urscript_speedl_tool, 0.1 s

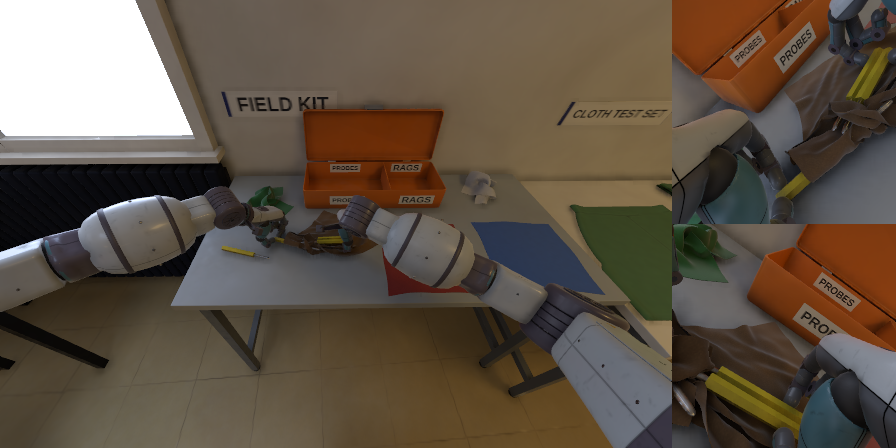R 33 623 540, 0 100 0, -4 0 100, 13, tips 24 34 134, 26 80 136, 8 55 81. L -207 623 549, 0 100 0, -48 0 -88, 2, tips 25 -41 133, 27 -71 135, 9 -56 79. Base. Head 0 45. Camera 1448, 0 71 71, 100 0 0

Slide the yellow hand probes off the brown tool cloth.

speedl(in_tool([-0.021, 0.007, -0.010, 0.00, 0.00, 0.00]), a=5) # right
rq_move(255) # right
set_thumb([0.000, 0.000, 0.000]) # right
set_index([0.000, 0.000, 0.000]) # right
set_middle([0.000, 0.000, 0.000]) # right
speedl(in_tool([0.000, 0.000, 0.000, 0.00, 0.00, 0.00]), a=5) # left
rq_move(254) # left
set_thumb([0.000, 0.000, 0.000]) # left
set_index([0.000, 0.000, 0.000]) # left
set_middle([0.000, 0.000, 0.000]) # left
set_base([0.000, 0.000, 0.00])
set_head([0.00, 0.00])
